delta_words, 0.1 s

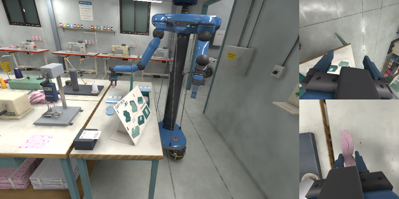R -392 602 1579, -3 95 31, 99 0 11, 36. L 296 336 770, -17 91 -38, -33 -42 -85, 94. Base. Camera 1487, 3 44 90, 100 -7 0

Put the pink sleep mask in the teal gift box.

R right 4 up 8 near 5 tipnear 1 ccw 3 close 9 L right 0 B500500500
